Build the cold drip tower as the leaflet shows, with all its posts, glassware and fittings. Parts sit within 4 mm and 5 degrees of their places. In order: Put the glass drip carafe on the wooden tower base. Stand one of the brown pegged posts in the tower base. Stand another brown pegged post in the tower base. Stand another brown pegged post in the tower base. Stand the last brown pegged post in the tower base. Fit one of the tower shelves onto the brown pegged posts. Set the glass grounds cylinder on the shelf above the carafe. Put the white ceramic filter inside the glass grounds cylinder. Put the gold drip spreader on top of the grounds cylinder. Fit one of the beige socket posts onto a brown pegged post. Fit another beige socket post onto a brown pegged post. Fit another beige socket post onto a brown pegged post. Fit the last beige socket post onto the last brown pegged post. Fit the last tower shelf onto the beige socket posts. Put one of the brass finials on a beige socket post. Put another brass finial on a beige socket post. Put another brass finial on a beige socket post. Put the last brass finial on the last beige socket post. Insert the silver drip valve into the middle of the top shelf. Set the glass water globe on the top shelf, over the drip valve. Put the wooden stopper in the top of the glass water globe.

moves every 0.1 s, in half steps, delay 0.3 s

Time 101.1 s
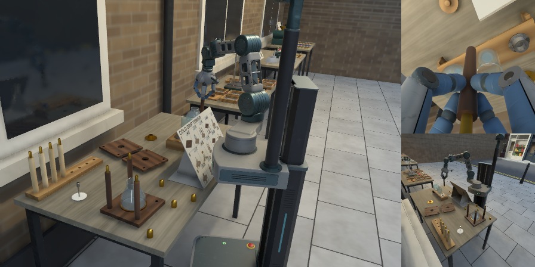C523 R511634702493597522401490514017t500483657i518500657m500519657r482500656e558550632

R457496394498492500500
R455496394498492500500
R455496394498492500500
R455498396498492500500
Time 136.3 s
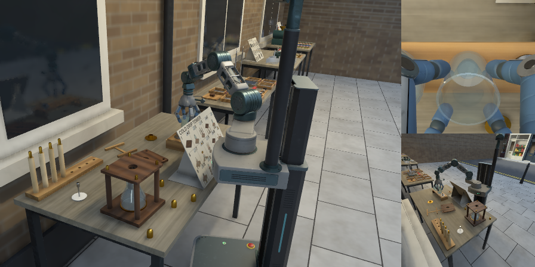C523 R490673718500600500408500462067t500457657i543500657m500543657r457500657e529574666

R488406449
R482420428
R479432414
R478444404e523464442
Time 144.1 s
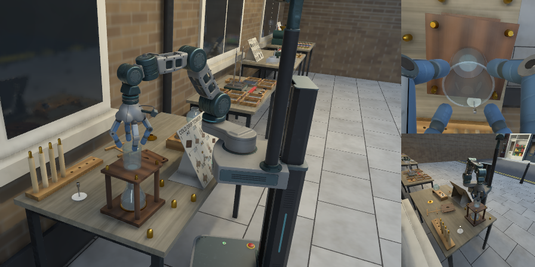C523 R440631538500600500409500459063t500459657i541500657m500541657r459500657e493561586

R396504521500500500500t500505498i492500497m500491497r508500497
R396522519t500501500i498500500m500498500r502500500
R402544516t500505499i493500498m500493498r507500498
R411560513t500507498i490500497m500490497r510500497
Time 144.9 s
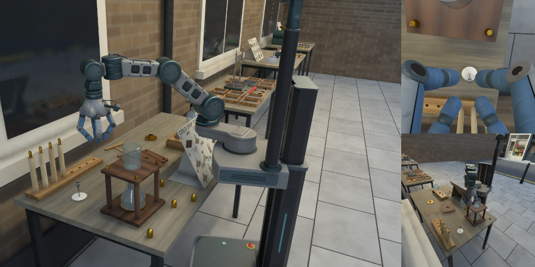C523 R402637545501600500409501459028t500475655i522500654m500522654r478500654e465577577

R448598518m500503501
R456600520
R464600521
R468592521
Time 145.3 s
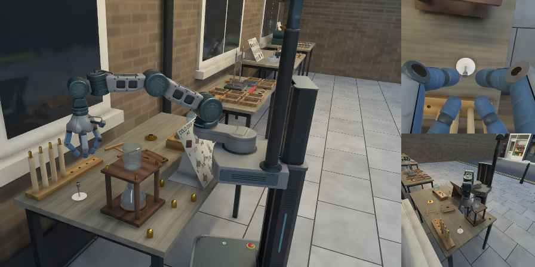C523 R389656548501600500409501459036t500472657i527500657m500526657r473500657e455589574

R474572518
R481550510
R492524505
R498508502
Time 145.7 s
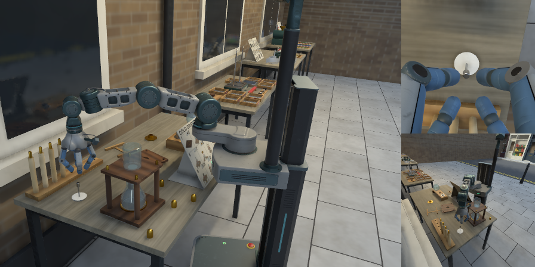C523 R382675552501600500409501459036t500472658i528500658m500528657r472500658e449601573

hold
hold
hold
R500512500
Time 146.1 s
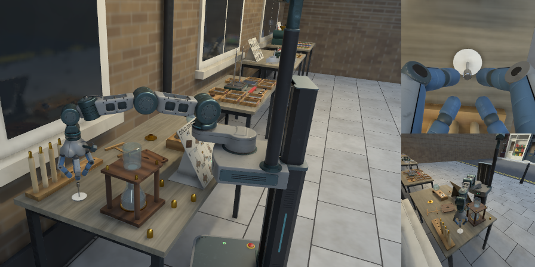C523 R380680553500600500409500459036t500472658i528500658m500528657r472500658e448603573

R500524500e498522502
R498538500e498526500
R498546502e494528498
R500542500500498500500
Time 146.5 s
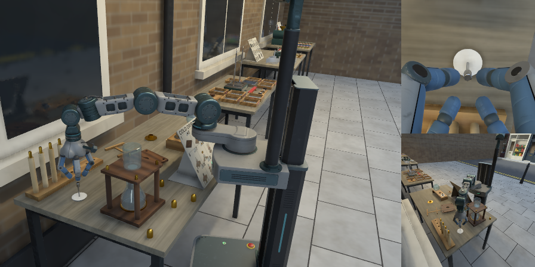C523 R380682553500600500409500459036t500472658i528500658m500528657r472500658e448605573

R500530502
R500514502
R500506500
hold
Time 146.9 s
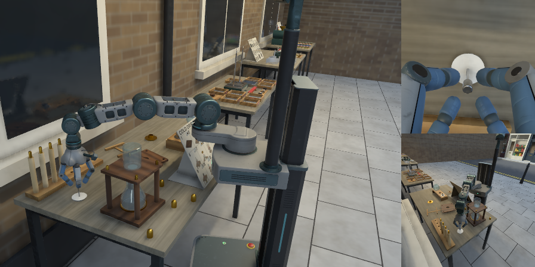C523 R380690554500600500409500458036t500472658i528500658m500528657r472500658e447610573

Rt500505500i494500500m500495500r506500500
hold
Rt500505500i494500500m500495500r506500500
Rt500505500i494500500m500495500r506500500
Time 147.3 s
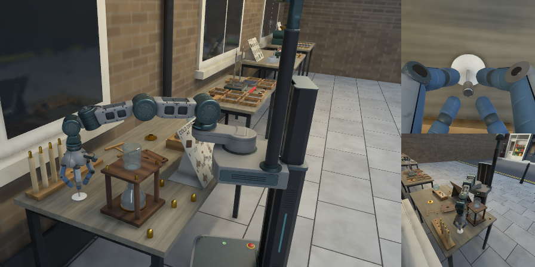C523 R380691554500600500409500458034t500474658i526500658m500527657r474500658e447610573

Rt500505500i494500500m500495500r506500500
Rt500506500i494500500m500495500r506500500
Rt500506500i494500500m500495500r506500500
Rt500506500i494500500m500495500r506500500
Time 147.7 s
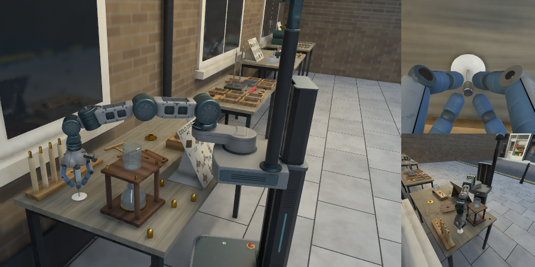C523 R380691554500600500409500458021t500481658i519500658m500520657r481500658e447610573

Rt500501500i499500500m500495500r501500500
Rm500495500r501500499
Rt500505498i493500497m500496498r507500497
Rt500509496i488500494m500492495r512500494
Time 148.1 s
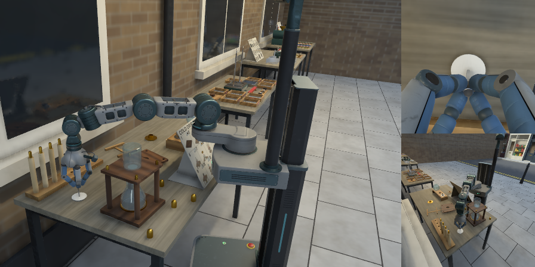C523 R380691554500600500409500458012t500485658i515500659m500515658r485500659e447610573

Ri487500494m500492495r512500494
Ri488500494m500491495
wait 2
R500482500
R500460500500496500500
R504432500500490500500
R510410501500486500500
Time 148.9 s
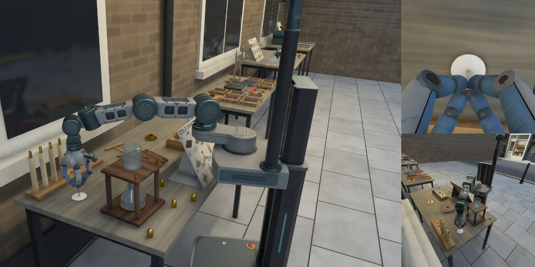C523 R380690554500600500409500458009t500486658i514500658m500514657r486500658e448609573

R516396497500480500500
R524392496500478500500e523440512
R535394495500476498500e529442514
R540396497500476498500e533440515
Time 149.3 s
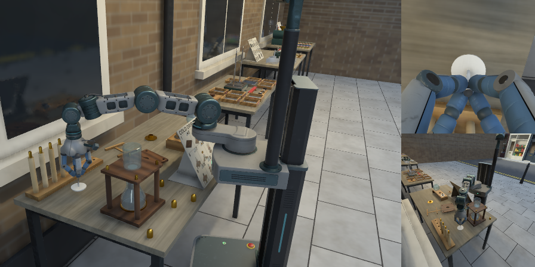C523 R381673553500600500414500449009t500486658i514500658m500514657r486500658e450598574

R549400496500476498500e537440515
R553402492500476498500
R557404491500476498500
R561406489500476498500e550430506
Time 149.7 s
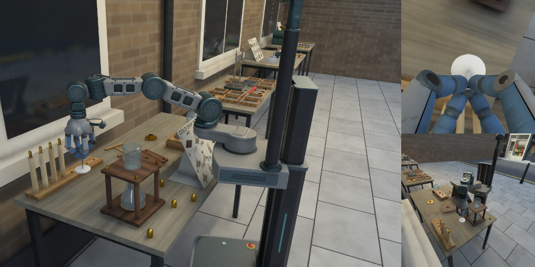C523 R389651552499600500424500435009t500486658i514500658m500514657r486500658e458585577

R565410485500476498500e554424503
R570414482500478498500e554436507
R576420478500480498500e555446509
R582428479500482498500e559450509
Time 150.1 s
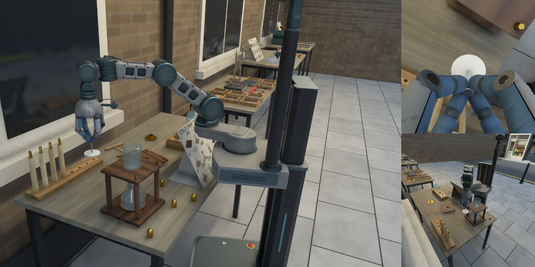C523 R402632550499600500436500423009t500486658i514500658m500514657r486500658e468571579

R591446473500482498500e561456511
R597464468500484498500e565462511
R597482466500486498500
R593494466500488498500
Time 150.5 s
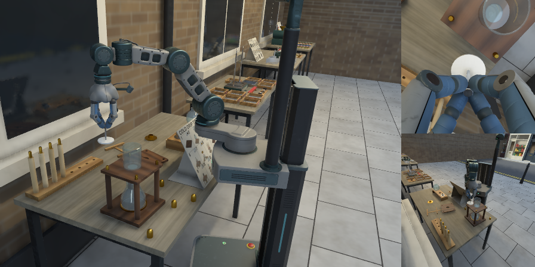C523 R419617545499600500447499415009t500486658i514500658m500514657r486500658e481560582

R575500472500490498500
R550502482
R525502490500498500500
hold
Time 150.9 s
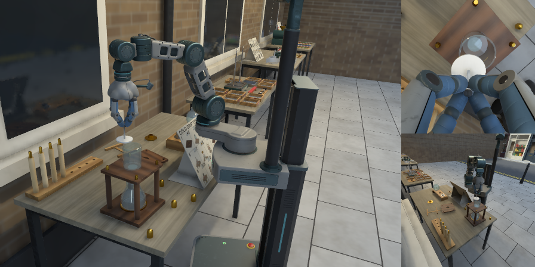C523 R438614539500600500455500411009t500486658i514500658m500514657r486500658e493554585

Ri489499494r511499495
R498500500500500498500
R500500500
hold
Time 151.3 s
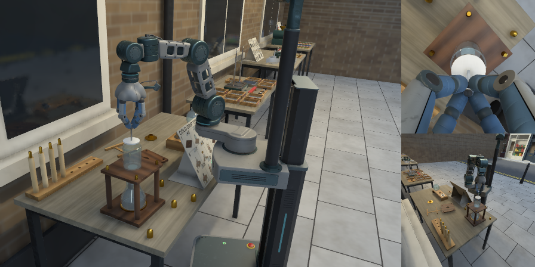C523 R441614537500600500456499410009t500486658i514500658m500514657r486500658e495553585

Ri489499495r511499495
R500506502i489499495r511499495
R500518502i489499495r511499495
R500530502i489499494r511499494
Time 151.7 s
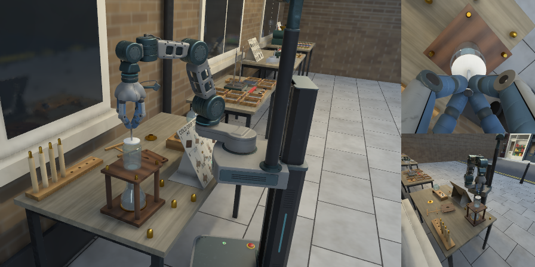C523 R441614537500600500456500410009t500486658i514500658m500514657r486500658e495554585

R500540502i489499494r511499494
R502548500i489499494r511499494
R502550500i489499495r511499495
R500548500i489499495r511499495
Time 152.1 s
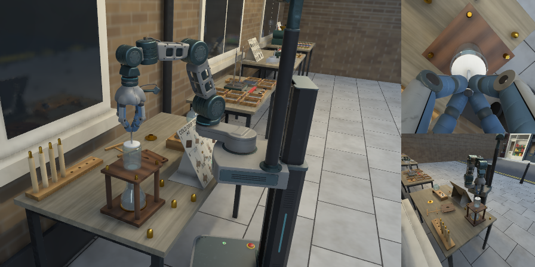C523 R441620538500600500456500410009t500486658i514500658m500514657r486500658e495554585

R500548500i489499495r511499495
R500544500i489498495r511498495
R500536502i489498494r511498494
R500524500i489498494r511498494
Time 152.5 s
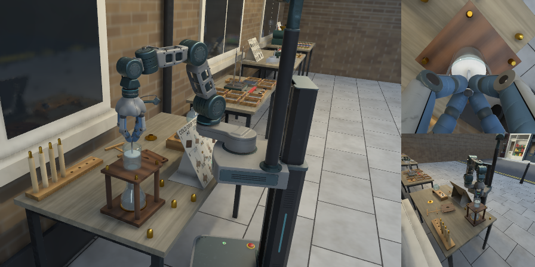C523 R441631538501600500456500410009t500486658i514500658m500514657r486500658e494555585

Ri489498494r511498494
Ri489498495r511498495
Ri489498495r511498495
Ri489498495r511498495
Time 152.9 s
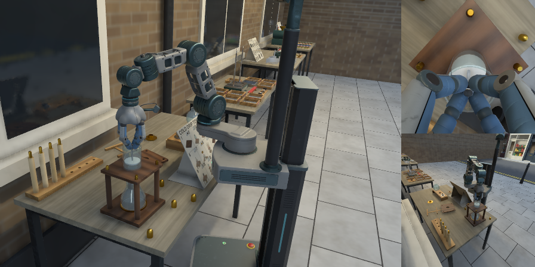C523 R441636538501600500456500410009t500486658i514500658m500514657r486500658e493556584

Ri489498495r511498495
Ri489498494r511498494
R500500500i489498494r511498494
R500504500i489498494r511498494
R500508500i489498495r511498495
R500510500i489498495r511498495
R502508502i489498495r511498495
R502506502i489498495r511498495
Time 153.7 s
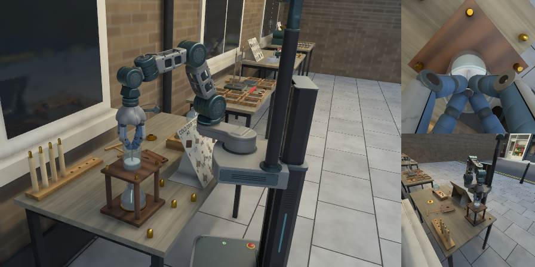C523 R441637538500600500456500410009t500486658i514500658m500514657r486500658e493556584

R500502500i489498494r511498494
Ri489498494r511498494
Ri489498495r511498495
Ri489498495r510498495
